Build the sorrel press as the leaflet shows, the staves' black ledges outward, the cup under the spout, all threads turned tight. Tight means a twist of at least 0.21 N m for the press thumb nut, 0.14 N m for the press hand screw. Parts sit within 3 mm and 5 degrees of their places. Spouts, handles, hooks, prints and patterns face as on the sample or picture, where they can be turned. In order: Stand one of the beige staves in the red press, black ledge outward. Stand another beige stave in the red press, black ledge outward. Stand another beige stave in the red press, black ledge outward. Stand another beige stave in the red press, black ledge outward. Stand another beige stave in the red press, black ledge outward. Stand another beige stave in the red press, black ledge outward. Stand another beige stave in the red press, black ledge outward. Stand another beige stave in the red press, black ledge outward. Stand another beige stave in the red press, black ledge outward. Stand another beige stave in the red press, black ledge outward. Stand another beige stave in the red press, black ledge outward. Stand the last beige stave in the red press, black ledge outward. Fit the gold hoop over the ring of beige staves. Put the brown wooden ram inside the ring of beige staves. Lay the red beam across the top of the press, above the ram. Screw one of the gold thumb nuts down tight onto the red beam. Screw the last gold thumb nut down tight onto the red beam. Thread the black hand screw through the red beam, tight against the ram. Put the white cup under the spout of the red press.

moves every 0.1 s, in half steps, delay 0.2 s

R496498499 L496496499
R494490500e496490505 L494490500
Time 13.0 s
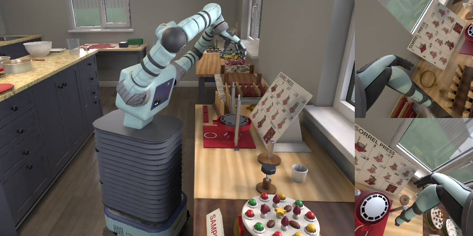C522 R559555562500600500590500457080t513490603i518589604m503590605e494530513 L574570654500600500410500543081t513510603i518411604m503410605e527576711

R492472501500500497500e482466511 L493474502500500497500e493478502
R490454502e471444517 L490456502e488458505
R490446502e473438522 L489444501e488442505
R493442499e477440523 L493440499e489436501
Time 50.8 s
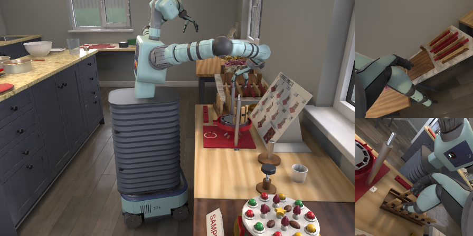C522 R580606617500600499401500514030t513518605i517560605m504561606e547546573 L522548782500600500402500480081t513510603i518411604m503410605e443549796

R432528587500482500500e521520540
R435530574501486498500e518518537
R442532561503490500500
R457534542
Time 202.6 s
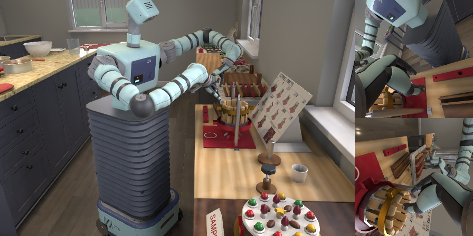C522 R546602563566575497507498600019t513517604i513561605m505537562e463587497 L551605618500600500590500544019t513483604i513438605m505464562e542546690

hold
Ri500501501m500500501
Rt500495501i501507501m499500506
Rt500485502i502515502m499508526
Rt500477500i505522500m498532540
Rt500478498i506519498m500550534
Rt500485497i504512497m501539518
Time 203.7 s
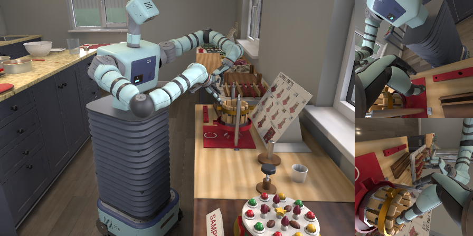C522 R545602563566575497507498600080t513490603i519586605m505584605e463587497 L551605618500600500590500544019t513483604i513438605m505464562e542546690

B503498503
B510490513
B521480526
R501500490500500500500 B531471538
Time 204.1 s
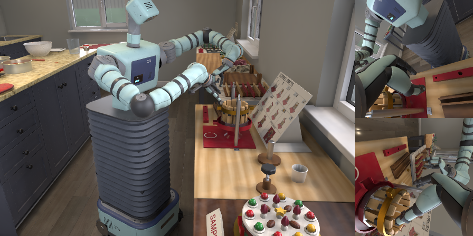C522 R546602563566575497506499600080t513490603i520588605m505589606e464587496 L551605619500600499589500545019t513483604i513438605m505464562e542546690

B538465546
B541461550
B541462550
B537466546
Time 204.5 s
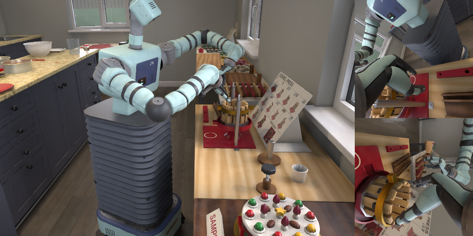C522 R556602558566575505494499600080t513490603i520588605m505589606e480587484 L554605613500600500583500556019t513483604i513438605m505464562e537546684

B530473537
B520481524
B509492511
hold
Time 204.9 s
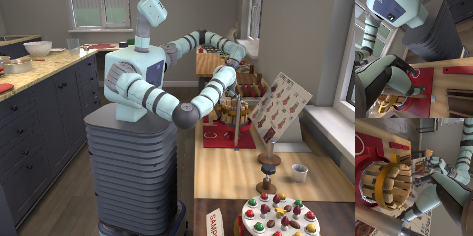C522 R567602554564575514481498598080t513490603i520588605m505589606e502587471 L558605609500600500575500566019t513483604i513438605m505464562e531546677

hold
hold
hold
hold
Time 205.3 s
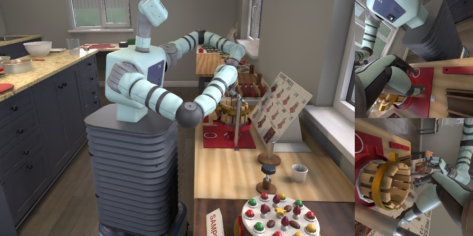C522 R567602556565575514480499598080t513490603i520588605m505589606e506587469 L558605610501600499575500566019t513483604i513438605m505464562e530546676

hold
hold
hold
R494496500
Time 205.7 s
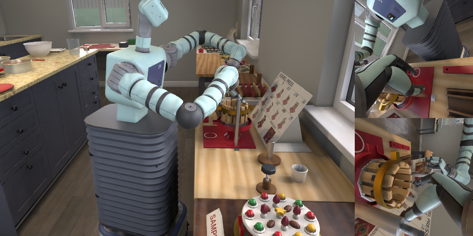C522 R568602555564575514480499598080t513490603i520588605m505589606e506587469 L558605609500600500575500566019t513483604i513438605m505464562e531546676

hold
R500498497
hold
hold
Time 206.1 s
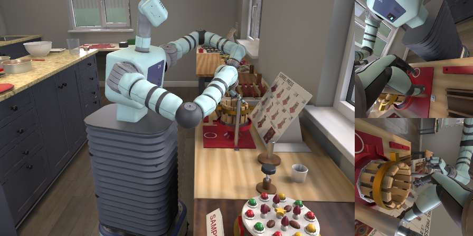C522 R568602555564575514480499598080t513490603i520588605m505589606e506587469 L558605610500600500575500566019t513483604i513438605m505464562e531546676

R496494499t500502500i500499500
R496480499t500511501i500494500m500494499
R497466497t500516501i500489500m500489499
R500462494t500515501i500490500m500489500
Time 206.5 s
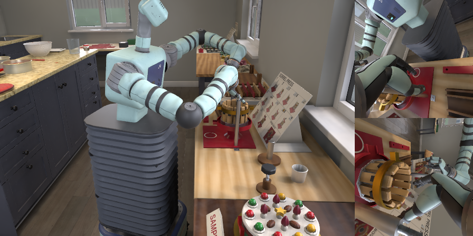C522 R568601555564575514480499598080t513491603i520586605m505589606e506587469 L558605610500600500575500566019t513483604i513438605m505464562e531546676

R505466486500502503500t500512500i500490499m500488500
R516480464499508507500t500505500i500495500m500488500
R527496442497516513500t500504500i500496500m500495500
R534506428497526521500i500496500m500495500
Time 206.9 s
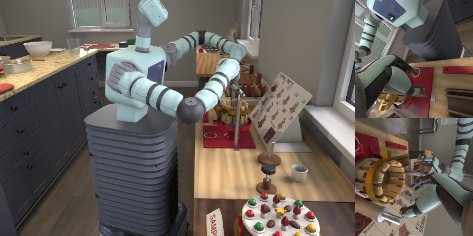C522 R569595553563576513481499598053t513508604i520573605m505575605e507583469 L558605610500600500575500566019t513483604i513438605m505464562e531546676

R536514423498534530500t500504500i500497500m500499500
R539520420499538534500t500501500m500498500
R539526422502538534500t500503500i500498500m500498500
R538530424505538534500t500509499i500495500m500494499
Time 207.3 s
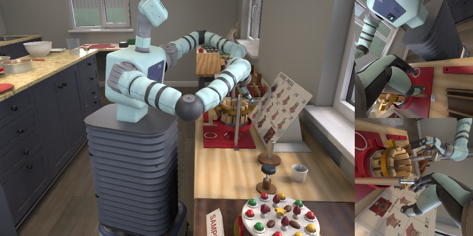C522 R577598536549587500503499600045t513511604i520569605m505569605e506579466 L558605609500600500575500566019t513483604i513438605m505464562e531546676

R538532424505538534500t500499500i500499500m500499500
R538538424508538534500
R536542425510538530500
R532548433513536527500
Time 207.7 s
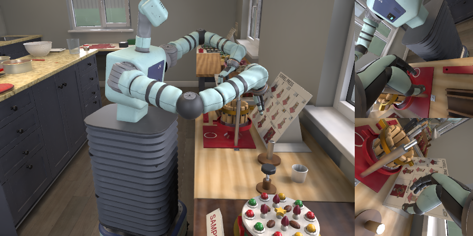C522 R585605519523597493531499595039t513515604i520566605m505566605e507577466 L558605610500600500575500566019t513483604i513438605m505464562e531546676

R527554439511532523500
R518556458507520514500
R510552477503510505500
R501540490
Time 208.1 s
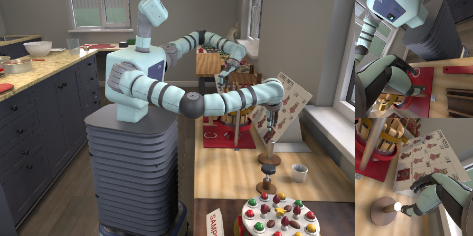C522 R592617505501600499554500584043t513511604i520567605m505567605e509578470 L558605609500600500575500566019t513483604i513438605m505464562e531546676

R497526497
R497512500
hold
hold
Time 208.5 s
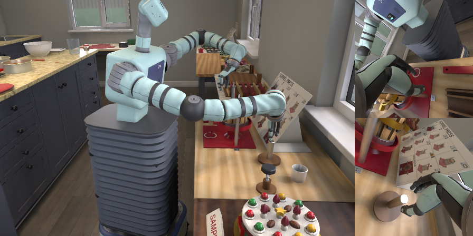C522 R593626504500600500556500583044t513511604i520567605m505567605e509582473 L558605610500600500575500566019t513483604i513438605m505464562e531546676

hold
R496508499t500505500i500495500m500495500
R494520500
R496526502i500495500m500495500
R497528503t500504500i500495500m500495500
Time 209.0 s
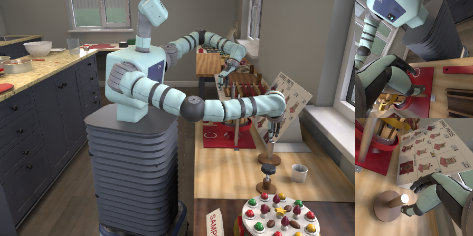C522 R593627504500600500556500583042t513512604i520566605m505566605e509583473 L558605610500600500575500566019t513483604i513438605m505464562e531546676

R496524502t500504500i500495500m500495500
R496516499t500504500i500495500m500495500
R496508499500500500500t500504500i500495500m500495500
Rt500504500i500495500m500495500
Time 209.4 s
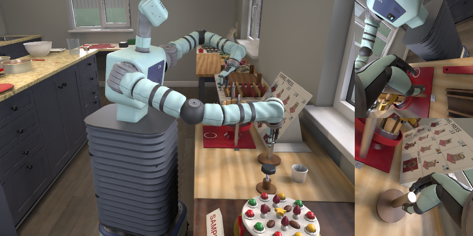C522 R593633504500600500556500583030t513517605i520560605m505560605e509586474 L558605610500600500575500566019t513483604i513438605m505464562e531546676

Rt500504500i500495500m500495500
Rt500505500i500495500m500495500
Rt499500500i500500499m500495500
Rt500506499i500497499m500498499
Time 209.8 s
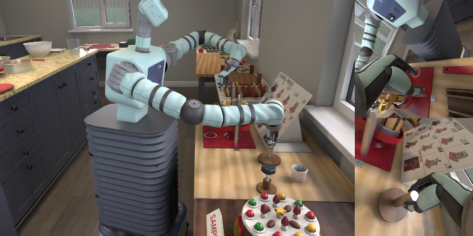C522 R592635504500600500556500583020t513521605i520554606m505553605e509586475 L558605610500600500575500566019t513483604i513438605m505464562e531546676

Rt501512496i499494498m500496497
Rt501513496
Rt501512497
R497492500t501512497i499493498m500494498
R497478500
R496458502500498500500
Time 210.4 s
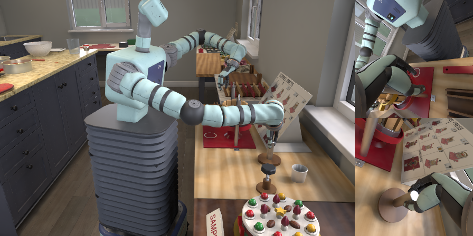C522 R592635504500600500556500583017t513523604i520553605m505552605e509586475 L558605609500600500575500566019t513483604i513438605m505464562e531546676

R496432510500494500500t501513497
R496412523500488500500t501514496i499492498
R494404546500474500500t501516496m500493497
R493402566500462500500t501517495i499491497
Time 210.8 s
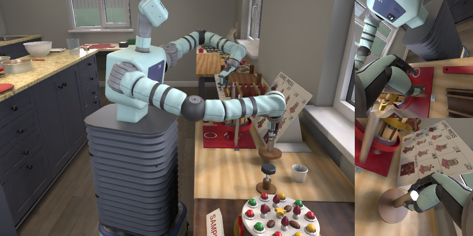C522 R593624506500600500553500585017t513523604i520553605m505552605e510582474 L558605609500600500575500566019t513483604i513438605m505464562e530546676

R488408580500454500500m499492497
R483414586500452500500i498491497
R477420589502452501500t502516495
R469424590502452501500
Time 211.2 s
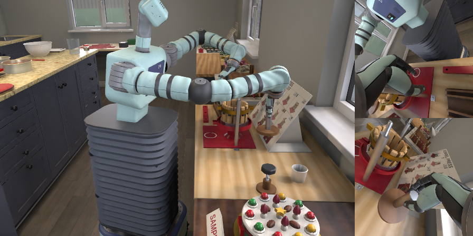C522 R591605521500600499526500597016t513523604i521552605m505552605e516569481 L558605610500600500575500566019t513483604i513438605m505464562e531546676

R456430589500450500500
R446434589500450500500
R437440583500452500500
R430448577500456500500
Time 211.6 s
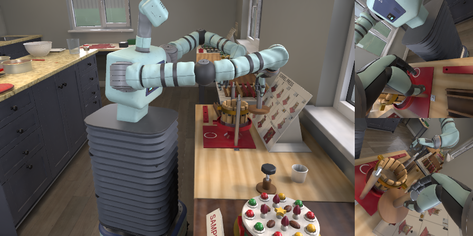C522 R585589541500600500488500599016t513523604i520553605m505552605e521557498 L558605610500600500575500566019t513483604i513438605m505464562e531546676

R430460564502466501500
R437472554502476501500
R449486537500486500500
R462500525e501520490
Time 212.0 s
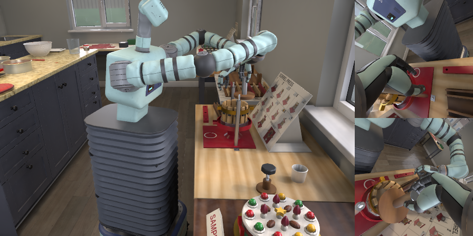C522 R571580557500600500460500592016t513523604i520553605m505552605e521551504 L558605610500600500575500566019t513483604i513438605m505464562e531546676

R478522513
R492538503502500501500
R496536499
R496526499
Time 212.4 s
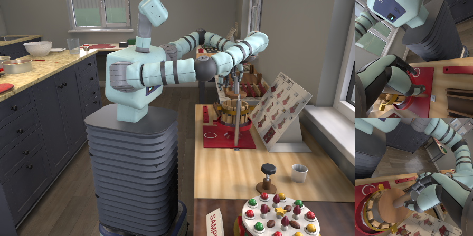C522 R565582562500600499456501590016t513523604i520553605m505552605e521555502 L558605610500600500575500566019t513483604i513438605m505464562e531546676

R494510498
R494500498
hold
hold
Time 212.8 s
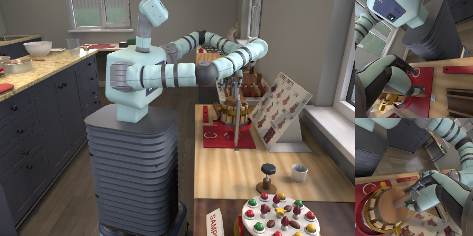C522 R565588562500600500456500590016t513523604i520553605m505552605e521559501 L558605610500600500575500566019t513483604i513438605m505464562e531546676

R498506499500500503500
R500514500
R498518499499500502500
R496520499
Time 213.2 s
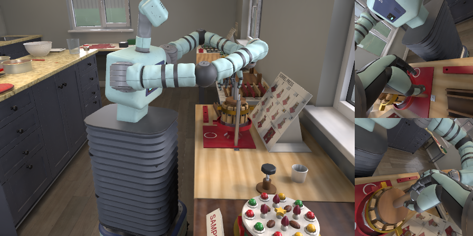C522 R565589562498600500456500590016t513523604i520553605m505552605e521559501 L558605610500600500575500566019t513483604i513438605m505464562e531546676

R496532499500500500500
R496544499
R496554499
R496556499
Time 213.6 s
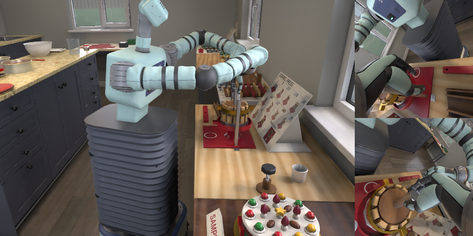C522 R565596562498600499456500590016t513523604i520553605m505552605e521563501 L558605610500600500575500566019t513483604i513438605m505464562e531546676

R496544499
R496530499
R496520499
R496512499
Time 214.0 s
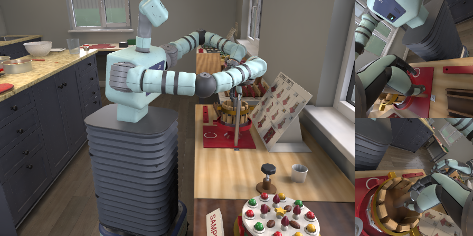C522 R565608562498600499456500590016t513523604i520553605m505552605e521570501 L558605610500600500575500566019t513483604i513438605m505464562e531546676

R496506499
hold
hold
R497498497t501509498i499496499m500496499
R498496499t499500500i500499500m500499500
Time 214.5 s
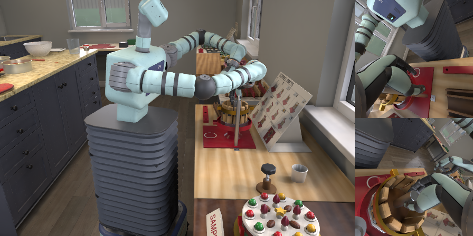C522 R565610562498600499456500590016t513523604i520552605m505552605e520572501 L558605610500600500575500566019t513483604i513438605m505464562e531546676

Rt500499500i500501500m500501500
R496492499t500499500i500502500m500502500
R496480499t500499500i500502500m500503500
R496468499t500498500i500503500m500503500
R491460495t500492500i500509500m500510500
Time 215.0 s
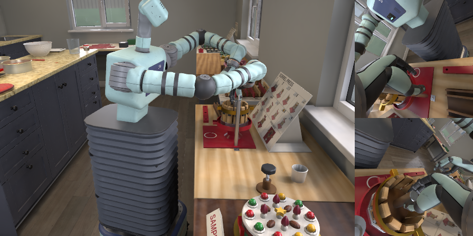C522 R565610562498600499456500590020t513521605i520554606m505553606e521571501 L558605610500600500575500566019t513483604i513438605m505464562e531546676

R486460488t500489500i500512500m500513500
R470468471500502500500t500492500
R449478452500504500500t500497500e482522426
R432486432502508501500m501502500
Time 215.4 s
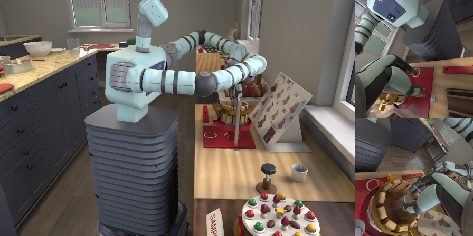C522 R564603561498600499456500590035t513514605i520562606m505562606e521568499 L558605610500600500575500566019t513483604i513438605m505464562e531546676

R421490417502514501500
R416492411500518500500
R418496409500518500500
R421498405500520503500
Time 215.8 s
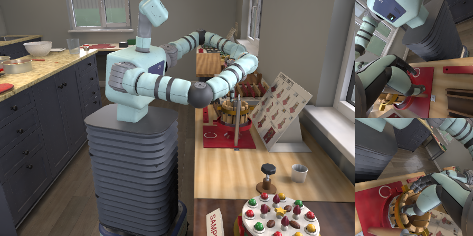C522 R551600548499600500462500592044t513511605i520567606m505568606e514574478 L558605609500600500575500566019t513483604i513438605m505464562e531546676

R427500401500520503500
R430502398499518502500e405516417
R434502397499520502500
R439502393499520502500
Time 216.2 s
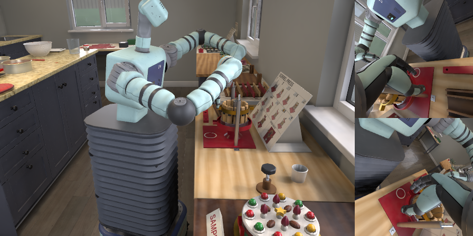C522 R535599528500600500476500597044t513511605i520567606m506568606e497579455 L558605610500600500575500566019t513483604i513438605m505464562e531546676

R445504390500520500500
R449506389500520500500
R452508388499518502500
R459508392499516502500
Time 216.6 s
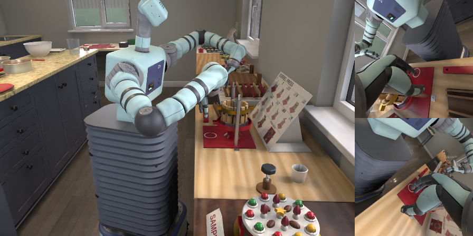C522 R522600505501600500491500600044t513511605i520567606m506568606e472579439 L558605609500600500575500566019t513483604i513438605m505464562e531546676

R465508400499514502500
R473508415499510502500
R480508432e457482497
R486508453499502502500
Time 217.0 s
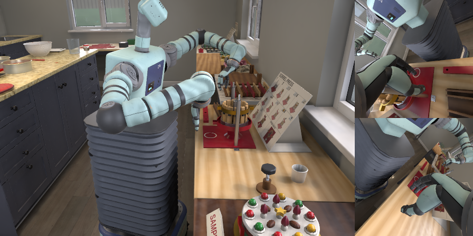C522 R513603482500600501504499600044t513511605i520567606m506568606e448572433 L558605609500600500575500566019t513483604i513438605m505464562e531546676

R491508471
R493502486
R495500496
R497498500
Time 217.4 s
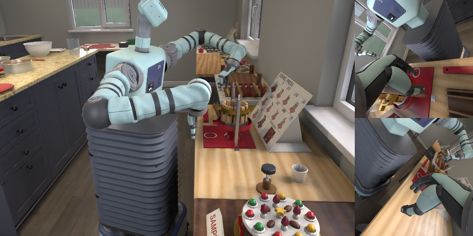C522 R510605470500600500506500600044t513511605i520567606m506568606e441569433 L558605609500600500575500566019t513483604i513438605m505464562e531546676

hold
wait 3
R497498503
hold
R499498502
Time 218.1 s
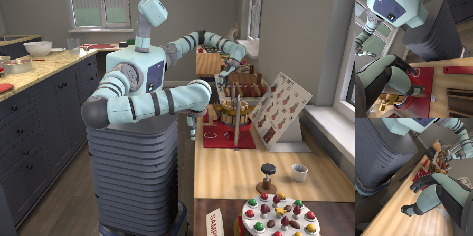C522 R510605470499600500506500600044t513511605i520567606m506568606e441568433 L558605609500600500575500566019t513483604i513438605m505464562e531546676

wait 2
Lt500501500i500499500
Lt499507501i501492501m499499509
Lt499517501i502483501m499489528
Lt500523499i504477499m498463540
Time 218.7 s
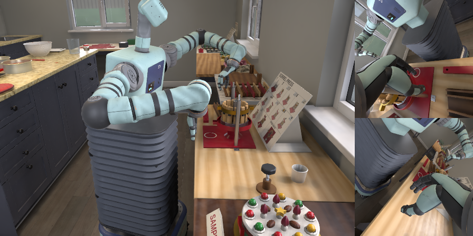C522 R510605470499600500506500600044t513511605i520567606m506568606e441569433 L558605609500600500575500566020t513483604i513438605m505464563e531546676

Lt500521498i506481498m500451532
Lm501462515
Lm502478502
Lm501490500
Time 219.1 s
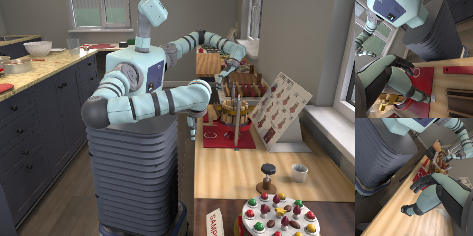C522 R510605470499600500506500600044t513511605i520567606m506568606e441569433 L558605609500600500575500566075t512507604i518413605m504426605e531546676

hold
Lt500496501i500501500m500500499
L493494508t500490501i500506501m500508499
L484490518500504500500t500485501i500511501m500511500
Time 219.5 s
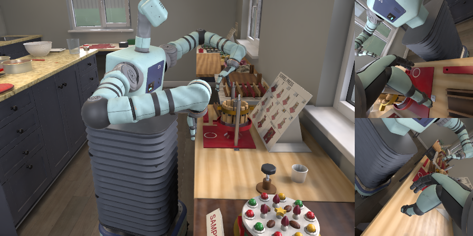C522 R510605470499600500506500600044t513511605i520567606m506568606e441568433 L558605609500600500575500566081t512510603i520411604m505411606e531546676

L472504534500514500500t500487500i501513500m500513500
L461524551500526500500t500497500i501508500m500507500
L453544560500540500500t500496500i500502500m500504500
L452558564502550501500t500498500i500502500m500502500
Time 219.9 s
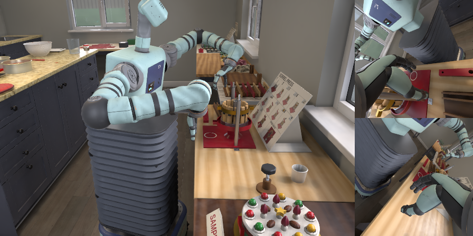C522 R510605470500600500506500600044t513511605i520567606m506568606e441568433 L554606615501600500579500561059t512495605i520424605m505424605e528545678

L453570563502554501500t500494500
L454576558502556501500t501489500i500506500m500504500
L461578551500554500500t501500500i500502500m500502500
L467582540501550498500t500503500
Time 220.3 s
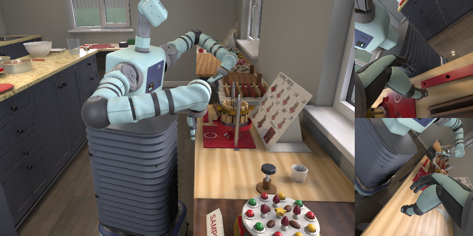C522 R510605470499600500506500600044t513511605i520567606m506568606e441569433 L544620628500600499596500528053t513492605i520427605m505427605e524547681

L476578527501536498500
L485568517500522500500
L492552509
L497534503501502498500e521516489
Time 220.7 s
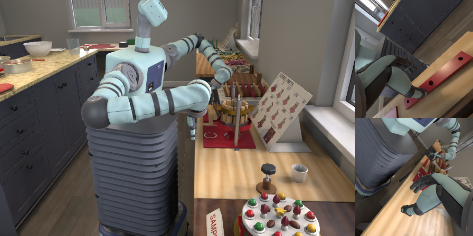C522 R510605470500600500506500600044t513511605i520567606m506568606e441569433 L538638636500600499600500496051t513492605i520429605m505428605e527552681

L499516502
hold
L497498500
hold
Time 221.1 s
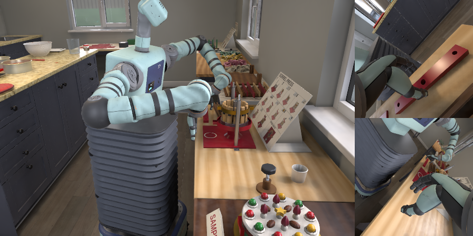C522 R510605470499600500506500600044t513511605i520567606m506568606e441568433 L538645637500600500600500493052t513493605i520429605m505428605e530555679

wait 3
L500498500
hold
L500498500
hold
hold
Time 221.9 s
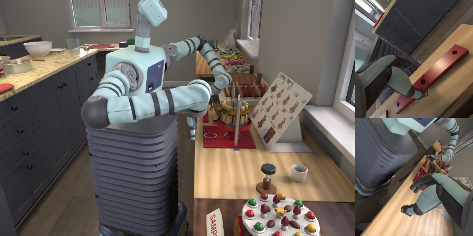C522 R510605470499600500506500600044t513511605i520567606m506568606e441568433 L538645637500600500600500493052t513493605i520429605m505428605e530556679

L499514502t500497500i500504500m500504500
L499528502t500496500i500505500m500505500
L500530500i500505500m500505500
L500526500t500496500i500505500m500505500
L499514502500500500500t500496500i500505500m500505500
